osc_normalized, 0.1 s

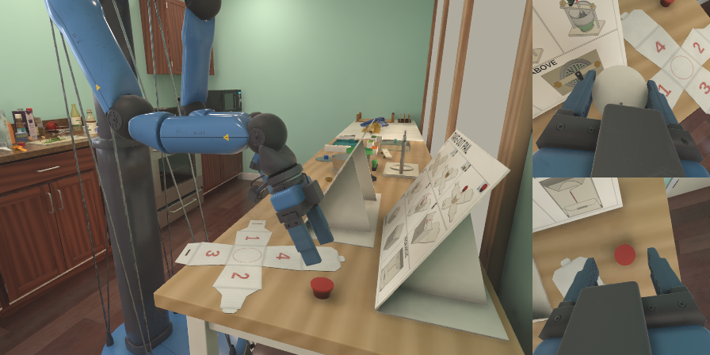R 659 -122 95, 45 7 -89, 16 -99 0, 74. L 447 113 113, 65 -33 -68, -45 -89 0, 72. Base. Camera 882 -606 376, -55 79 -27, 82 57 -2

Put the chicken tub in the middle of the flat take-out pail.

[0.000, 0.000, 0.000, 0.000, 0.000, 0.000, -0.57, 0.000, 0.000, 0.000, 0.000, 0.000, 0.000, -0.43, 0.013, -0.016, 0.006]
